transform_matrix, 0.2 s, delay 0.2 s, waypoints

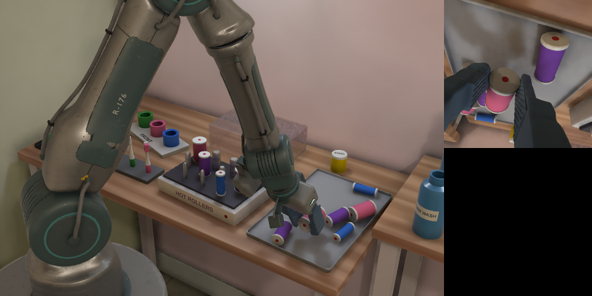R 474 -180 52, 49 -1 -87, 4 100 0, 34. Base. Camera -367 -624 780, 68 53 -51, 60 -80 -2
matrix: -0.868 0.037 0.494 0.474 0.034 0.999 -0.014 -0.180 -0.495 0.004 -0.869 0.052; gripper: 0.034
base: 0.000 0.000 0.000

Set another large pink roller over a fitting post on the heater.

matrix: -0.888 0.054 0.457 0.476 0.057 0.998 -0.008 -0.172 -0.457 0.019 -0.889 0.082; gripper: 0.024
base: 0.000 -0.001 0.000
